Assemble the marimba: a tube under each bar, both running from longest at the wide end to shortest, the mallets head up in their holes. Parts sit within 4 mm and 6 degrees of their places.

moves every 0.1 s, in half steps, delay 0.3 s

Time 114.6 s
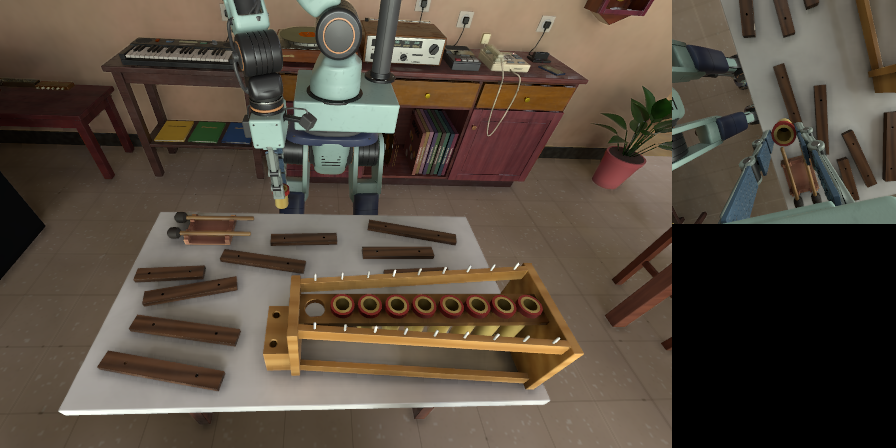C545 R475615397506600500502500400039e447482454

R530462399
R531466401e500524432
R531468401498498500500
R531470401
R533470400
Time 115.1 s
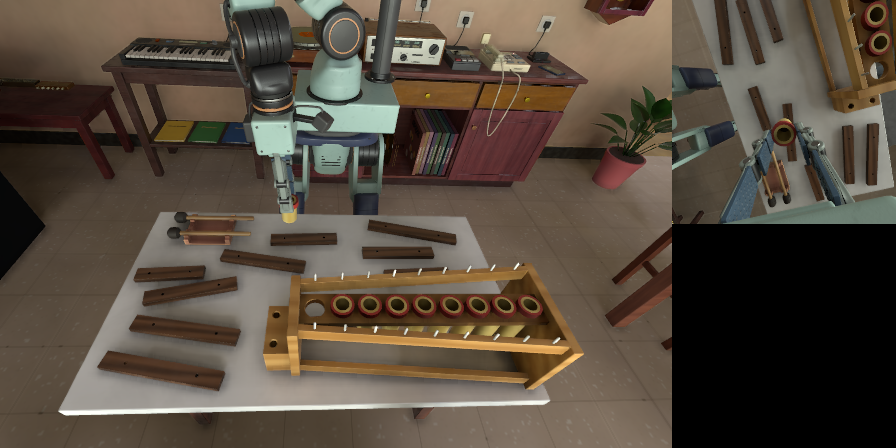C545 R483602370507600501502501400039e449484440

R533472400
R530476399
R531482401e525544423
R529492407e527546429
R525504421498500500500
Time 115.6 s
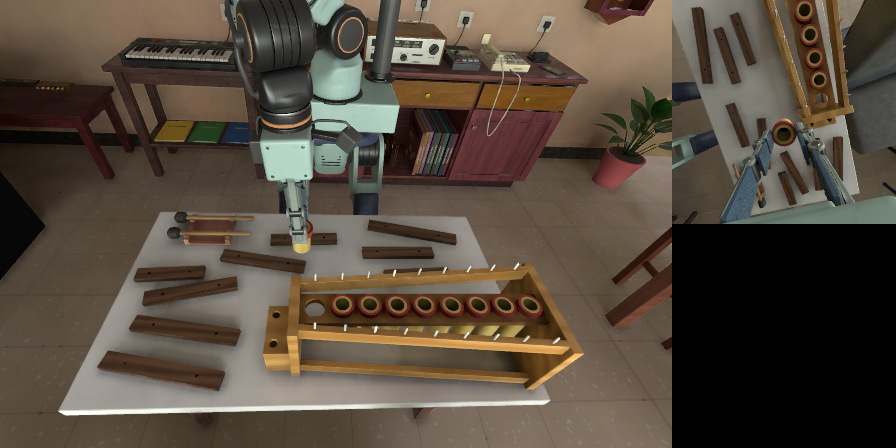C545 R492594343507600501503501400039e453492420

R519520442
R509534467
R503542486
R500534498
R500522502
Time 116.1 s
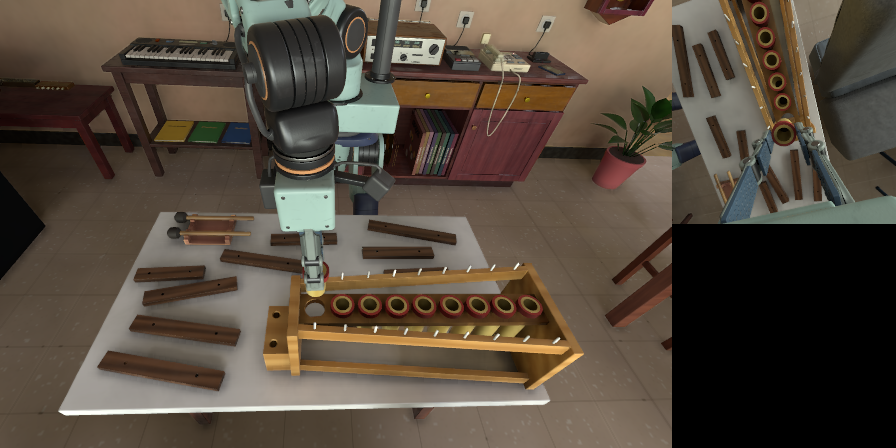C545 R498595323507600501503501400039e460504402

R498512502
hold
R500500500
hold
hold
